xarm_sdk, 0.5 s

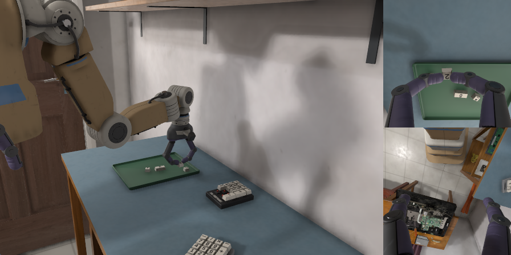R 283 26 335, 0 0 -100, 0 100 0, 126, tips 0 -74 146, 0 74 147. L -13 665 52, -1 0 -100, -21 -98 0, 9, tips 0 13 130, 0 -13 130. Base. Camera 740 -11 514, -68 66 -31, 70 72 0
right.set_servo_cartesian([283.0, 25.7, 335.5, -179.9, -0.1, 180.0])
right.set_gripper_position(850)
right.move_thumb(0.0, -74.4, 146.1)
right.move_index(0.0, 73.6, 146.7)
left.set_servo_cartesian([-13.5, 665.1, 52.1, 179.7, 0.5, -12.2])
left.set_gripper_position(63)
left.move_thumb(0.0, 12.9, 130.1)
left.move_index(0.0, -13.1, 130.4)
base.move(0.0, 0.0, 0.0)

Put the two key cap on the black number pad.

left.set_servo_cartesian([94.5, 669.9, 51.9, 180.0, 0.2, -65.9])
left.set_gripper_position(0)
left.move_thumb(0.0, 6.0, 125.9)
left.move_index(0.0, -2.1, 124.4)
